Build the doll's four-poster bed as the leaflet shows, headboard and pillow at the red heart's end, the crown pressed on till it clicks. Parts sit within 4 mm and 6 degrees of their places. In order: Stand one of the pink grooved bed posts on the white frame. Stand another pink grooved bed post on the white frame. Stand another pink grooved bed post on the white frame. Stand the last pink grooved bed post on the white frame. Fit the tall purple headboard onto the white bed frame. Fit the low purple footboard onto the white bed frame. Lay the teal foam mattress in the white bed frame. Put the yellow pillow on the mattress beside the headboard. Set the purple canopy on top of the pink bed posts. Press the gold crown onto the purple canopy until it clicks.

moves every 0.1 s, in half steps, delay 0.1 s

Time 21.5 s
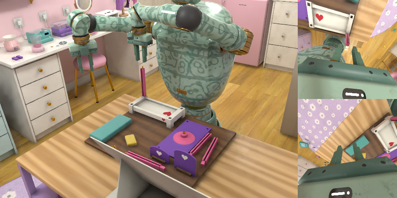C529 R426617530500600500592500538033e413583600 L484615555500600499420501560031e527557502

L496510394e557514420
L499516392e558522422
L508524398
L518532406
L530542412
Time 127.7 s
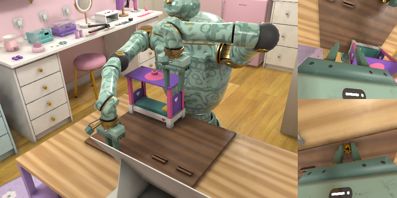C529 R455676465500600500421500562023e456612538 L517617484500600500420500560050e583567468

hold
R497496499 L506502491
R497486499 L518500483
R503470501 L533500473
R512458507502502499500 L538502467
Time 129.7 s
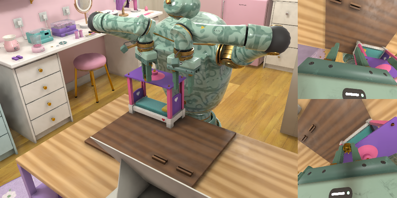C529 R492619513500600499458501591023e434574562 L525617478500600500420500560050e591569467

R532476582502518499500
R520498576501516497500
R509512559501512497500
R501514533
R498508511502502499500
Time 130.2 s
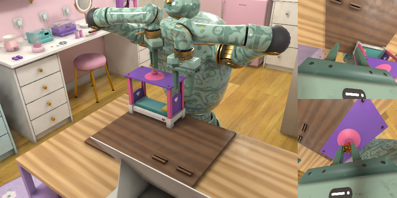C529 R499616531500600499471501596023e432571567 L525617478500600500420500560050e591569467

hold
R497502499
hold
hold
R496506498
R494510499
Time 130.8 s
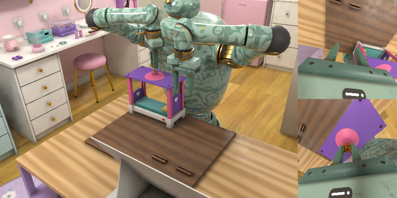C529 R499616532500600500471500596023e431571567 L525617478500600500420500560050e591569467

R493512497503502501500
R493514497
R496514498
R497514499
R496514501
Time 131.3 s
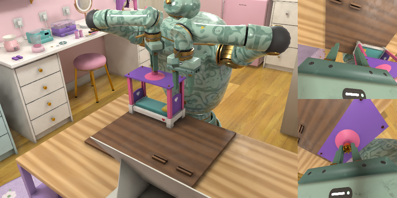C529 R499619532500600501472499596023e431572566 L525617478500600500420500560050e591569467

R496514501
R494514499
R496514498
R497514499
R497516499
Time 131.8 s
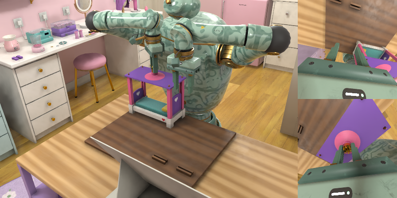C529 R498621532500600501472499596023e431574566 L525617478500600500420500560050e591569467

R496504501
hold
R497504499
hold
L496502501
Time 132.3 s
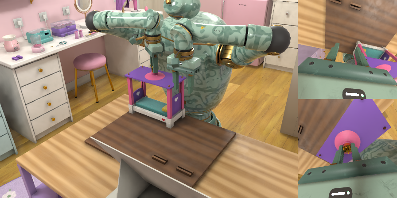C529 R498621532499600501472499596023e431573566 L525617478500600500420500560050e591569467

hold
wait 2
R496502498500500500527
R496498498
R496488501
R494466502
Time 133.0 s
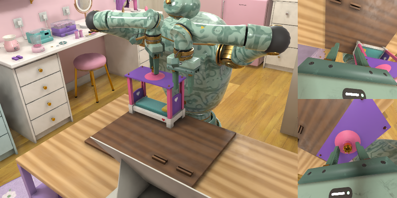C529 R498621531499600501472499596050e431573566 L525617478500600500420500560050e591569467

R486454505
R468458514
R446470524
R427484535
R421492537
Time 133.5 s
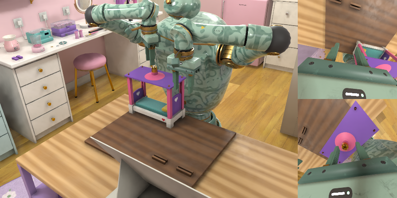C529 R493611534499600501472499596050e428568573 L525617478500600500420500560050e591569467

R427494535
R439496527
R457500519
R472500509
R485502503
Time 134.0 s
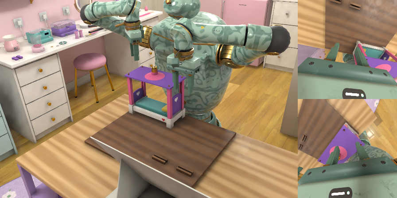C529 R477609542500600500472500596050e420571590 L525617478500600500420500560050e591569467

hold
hold
hold
R496502501
hold
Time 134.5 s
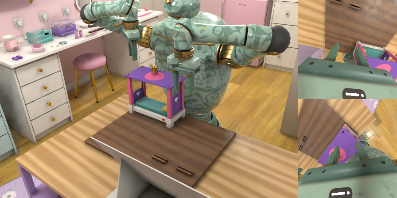C529 R476609543499600501472499596050e420571591 L525617478500600500420500560050e591569467

hold
R494502499
hold
hold
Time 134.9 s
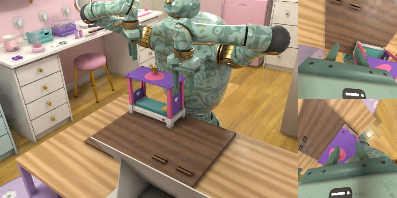C529 R476608543499600501472499596050e420570591 L525617478500600500420500560050e591569467

R496502501
done
